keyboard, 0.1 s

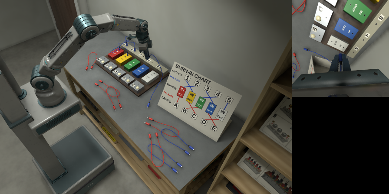R 2 962 1183, 17 98 -3, 20 0 98, 11. Base. Camera 1164, -1 75 66, 100 1 0

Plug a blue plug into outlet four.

> d4 f5 w22 k1 e4 l3 x11
